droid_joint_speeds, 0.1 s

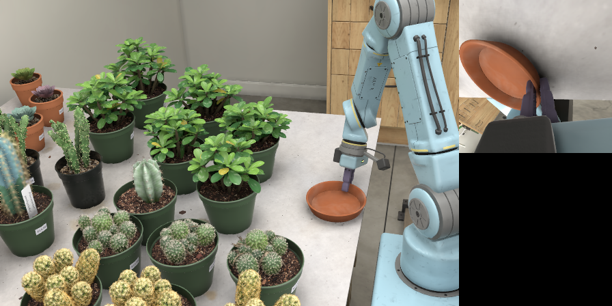R joints 54 24 2 137 18 41 -74, 283 -203 22, 10 35 -93, -24 -90 -37, 7. Torso joints 390. Camera 147 969 848, 31 -80 -52, -95 -31 -8

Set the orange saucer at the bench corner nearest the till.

[0.00, -0.03, -0.01, 0.00, -0.03, 0.03, 0.00, 1.00, 0.001]
